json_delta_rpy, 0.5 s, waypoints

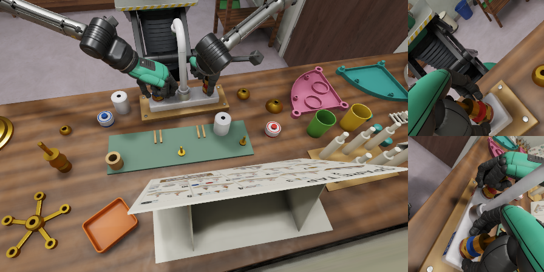R 410 -48 831, 0 -1 -100, 3 100 -1, 38, tips 15 20 124, 24 73 125, 6 74 125, -10 40 66, -22 39 59. L 406 104 831, 0 -2 -100, 99 -13 0, 37, tips 16 -21 125, 24 -71 125, 7 -73 125, -10 -41 66, -22 -39 60. Base. Camera 887 -40 1335, -52 15 -84, 22 98 5

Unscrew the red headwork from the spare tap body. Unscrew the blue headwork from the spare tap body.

{"right": {"position": {"x": -0.6, "y": 0.8, "z": 0.4}, "rotation": {"roll": 0.5, "pitch": -0.2, "yaw": -9.7}, "grip": 0.14, "thumb": {"thumb_x": 1.0, "thumb_y": 16.7, "thumb_z": -3.2}, "index": {"index_x": -1.0, "index_y": -9.6, "index_z": -1.4}, "middle": {"middle_x": 0.0, "middle_y": -8.7, "middle_z": -1.6}, "ring": {"ring_x": 0.0, "ring_y": 0.0, "ring_z": -3.0}, "little": {"little_x": 1.0, "little_y": -0.1, "little_z": -3.0}}, "left": {"position": {"x": 0.0, "y": 1.0, "z": 0.0}, "rotation": {"roll": 0.8, "pitch": -0.1, "yaw": -11.4}, "grip": 0.16, "thumb": {"thumb_x": 0.5, "thumb_y": -10.2, "thumb_z": -1.7}, "index": {"index_x": -0.5, "index_y": 6.2, "index_z": -0.8}, "middle": {"middle_x": -0.5, "middle_y": 6.4, "middle_z": -1.0}, "ring": {"ring_x": 0.0, "ring_y": 0.9, "ring_z": -1.5}, "little": {"little_x": 1.0, "little_y": 0.0, "little_z": -2.0}}, "base": {"forward": 0.0, "left": -0.1, "turn_left": 0.0}}
